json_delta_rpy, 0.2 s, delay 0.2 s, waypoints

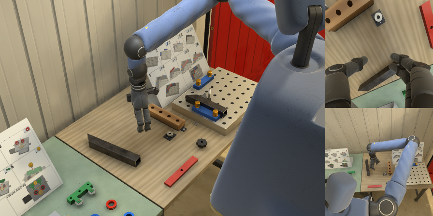R 687 -105 129, -1 -1 -100, -84 54 0, 59, tips 0 -42 176, 15 40 178, -15 40 178. Base. Camera -215 821 1238, 50 -60 -63, -76 -64 0

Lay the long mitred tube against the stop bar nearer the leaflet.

{"arm": {"position": {"x": 28.8, "y": 85.0, "z": -9.6}, "rotation": {"roll": 0.1, "pitch": -0.2, "yaw": -30.8}, "thumb": {"thumb_x": 0.0, "thumb_y": -0.3, "thumb_z": -0.4}, "index": {"index_x": 0.0, "index_y": -0.7, "index_z": 0.2}, "middle": {"middle_x": 0.0, "middle_y": 0.4, "middle_z": -0.1}}, "base": {"forward": -0.1, "left": -0.1, "turn_left": 0.0}}
